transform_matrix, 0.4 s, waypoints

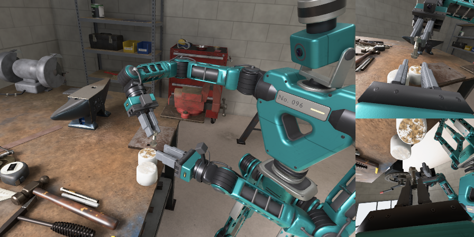R 459 -250 162, -6 74 -67, -99 -13 -6, 17. L 443 -209 99, 41 -91 3, -91 -41 -3, 34. Camera 737 263 518, -52 -72 -46, -83 56 6
right matrix: 0.139 -0.989 -0.056 0.459 -0.663 -0.135 0.736 -0.250 -0.736 -0.065 -0.674 0.162; gripper: 0.017
left matrix: -0.041 -0.910 0.413 0.443 0.015 -0.414 -0.910 -0.209 0.999 -0.031 0.031 0.099; gripper: 0.034

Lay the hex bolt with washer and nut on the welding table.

right matrix: 0.314 -0.949 -0.024 0.486 -0.790 -0.275 0.548 -0.276 -0.527 -0.153 -0.836 0.138; gripper: 0.000
left matrix: -0.042 -0.910 0.413 0.438 0.016 -0.414 -0.910 -0.199 0.999 -0.031 0.032 0.100; gripper: 0.037
